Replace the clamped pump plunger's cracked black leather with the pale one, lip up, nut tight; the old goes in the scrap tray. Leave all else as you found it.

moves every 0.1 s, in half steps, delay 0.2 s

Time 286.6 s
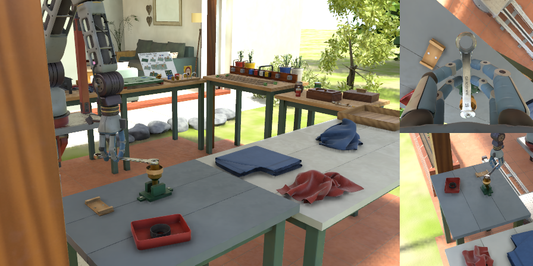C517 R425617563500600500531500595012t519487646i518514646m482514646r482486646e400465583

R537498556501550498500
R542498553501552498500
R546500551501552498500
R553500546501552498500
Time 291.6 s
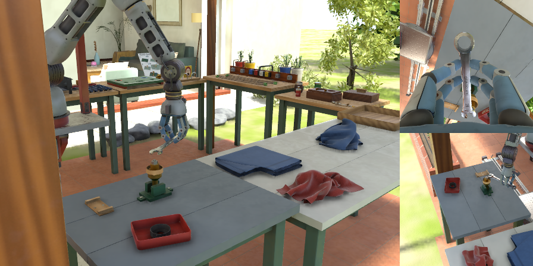C517 R472608590500600501593501465012t519485646i518513646m482513646r482485646e415470602

R418518430499464502500
R416528429500462500500
R418530430498462499500
R416530429497460500500
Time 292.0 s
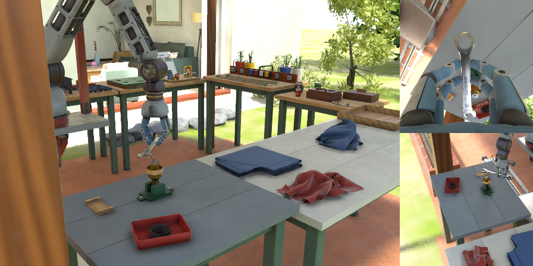C517 R455610575499600501599501490012t519485646i518513646m482513646r482485646e408467593

R416530432497458500500
R416528432497458500500
R416528432497460500500
R416530429499460502500
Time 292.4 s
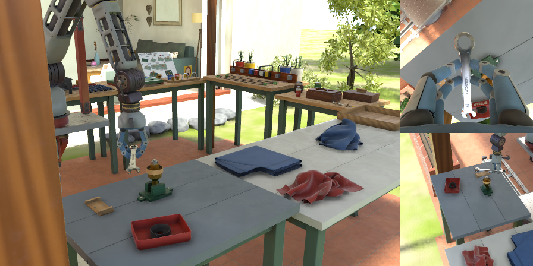C517 R437616560500600500598500520012t519485646i518513646m482513646r482485646e403468582

R418532430500460500500
R421538433498464499500
R426550439497466500500
R445566453499470502500
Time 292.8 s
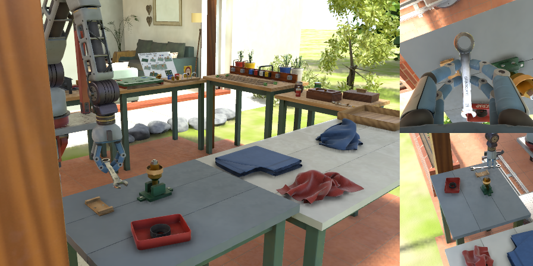C517 R419624546501600501589499546012t519485646i518513646m482513646r482485646e397471567

R466576469499476502500
R484566485497484500500
R493546496498490499500t499521491i501471484m501471484r501530485
R500522500
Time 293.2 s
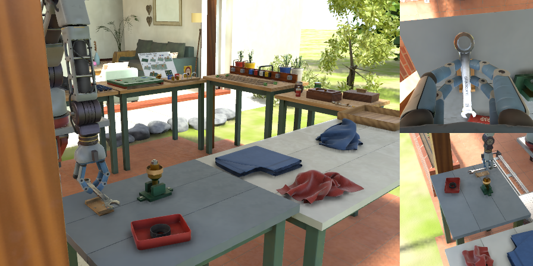C517 R410638538500600500579500561012t519485646i518513646m482513646r482485646e399483553

Ri501470483m501471484r501530485
R500498500i501469482m501471484r501530484
hold
hold
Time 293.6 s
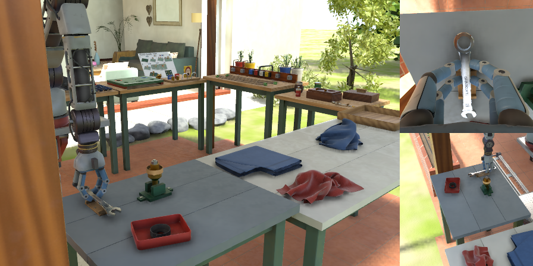C517 R410641538501600500578499563012t518484647i518512645m482513646r482484646e400485551

R500500500i501470483m501471484r501530484
R500504500
R500508500
R502510501
R500510500
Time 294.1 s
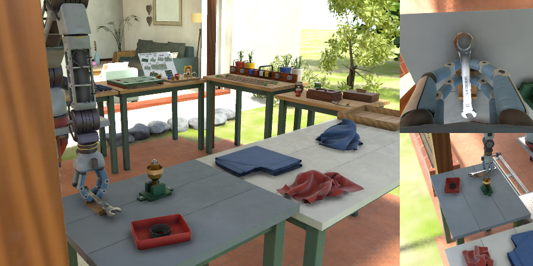C517 R410642538501600500578499563012t518484647i518512645m482513646r482484646e400486550

R500508500
hold
hold
hold
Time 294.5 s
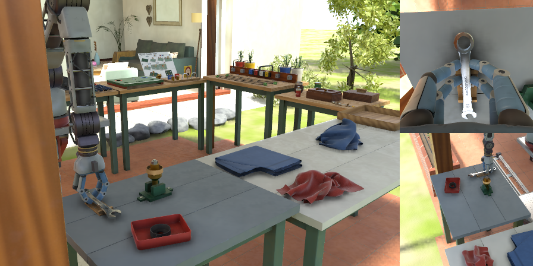C517 R410644538501600500578499563012t518484647i518512645m482513646r482484646e401488549

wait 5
Rt500511496i500483493m500484494r500516494
Rt500501500i500499500m500499500r500501500
Rt500499500i500501500m500501500r500499500
hold
Rt500500499i500500499m500500499r500500499
Rt500499500i500500499m500500499r500500499
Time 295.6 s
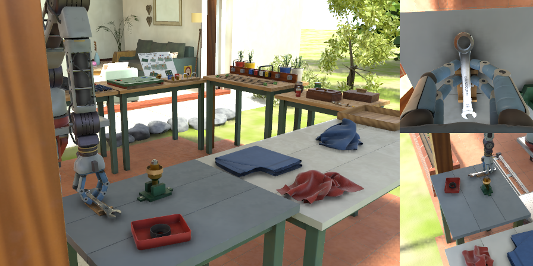C517 R410644538501600500578499563017t518482647i518515646m482516646r482482647e401488550

Rt500495500i500505500m500504500r500496500
Rt500495500i500507501m500507501r500495500
hold
Rt501500500m500503501r500498500
Rm500501500
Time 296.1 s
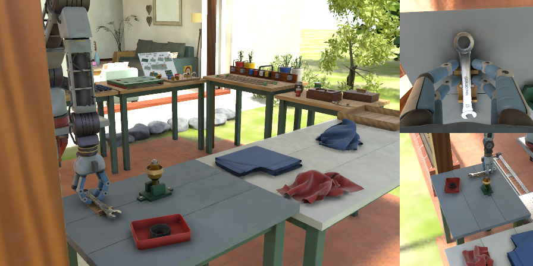C517 R410644538501600500578499563028t518477647i518521646m482522647r482478647e401488549

hold
hold
R500476500t500499500i500502500m500501500
R500448500t500495499i500505500m500505500r500496500
R500424500t500492499i500508500m500508500r500492500
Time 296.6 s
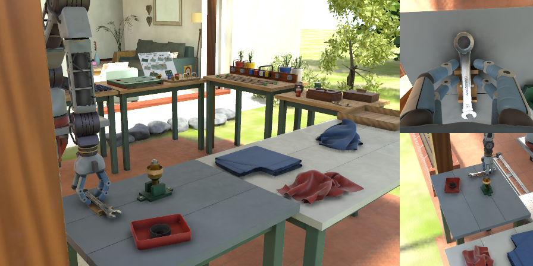C517 R410642538501600500578499563028t519478647i518522647m482522647r482477647e400486550

R500414500t500490500i500510500m500511500r500489500
R500408500t500489500i500512500m500512500r500488500
R500412500t500491500m500509500r500491500
R500424500i500506500
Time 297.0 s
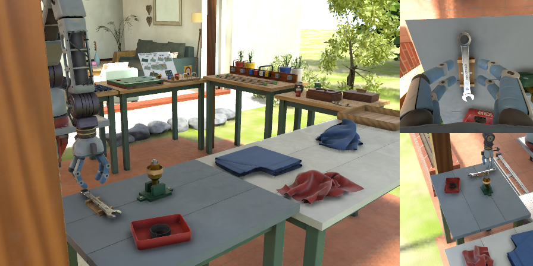C517 R410624538501600500578499563048t519467647i518532647m482532647r482468647e392472562

R500440500
R500468500
R500490500
hold
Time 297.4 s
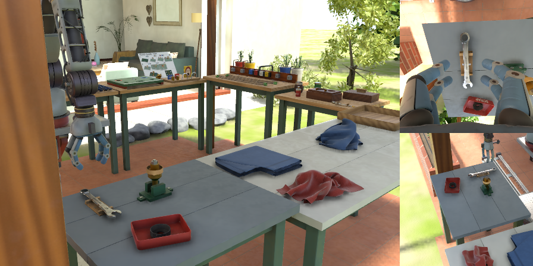C517 R410612538501600500578499563059t519462646i518537647m482537647r482462647e385463570

R500500500
hold
hold
hold
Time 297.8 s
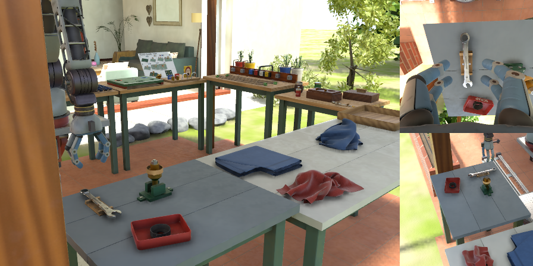C517 R410612538501600500578499563060t519462646i518538647m482537647r482462647e385463570

hold
hold
hold
hold
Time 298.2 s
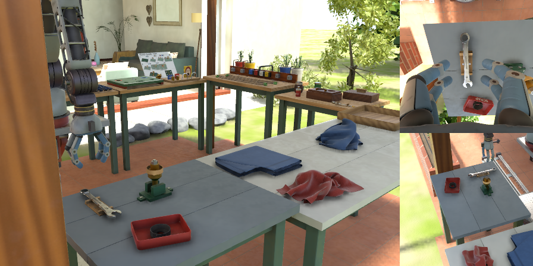C517 R410612538501600500578499563060t519462646i518538647m482537647r482462647e385463570

done
